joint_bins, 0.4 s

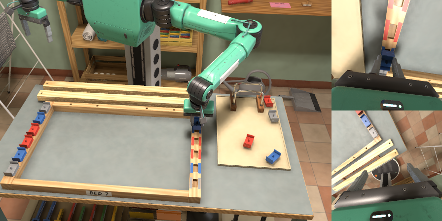R joints 115 36 -89 110 -66 98 -104, 487 -120 321, 0 0 -100, 0 -100 0, 110. L joints 74 89 -82 101 -85 93 34, 423 577 75, -20 -8 -98, 38 -92 0, 29. Torso joints 594. Base. Camera 1378 935 1012, -67 -35 -65, -46 89 0

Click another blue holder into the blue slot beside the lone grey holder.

128 128 128 128 128 128 128 255 127 127 128 127 128 127 128 44 128 128 128 128
